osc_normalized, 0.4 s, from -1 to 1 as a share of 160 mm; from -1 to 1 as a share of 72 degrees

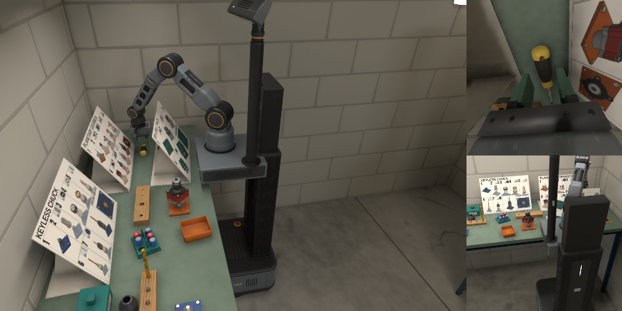R 461 -212 67, 0 0 -100, 100 2 0, 42. Base. Camera 253 1312 915, -16 -83 -54, -98 19 1

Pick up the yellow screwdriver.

[-0.005, 0.010, -0.220, 0.000, 0.000, 0.000, 0.10, 0.000, 0.000, 0.000]
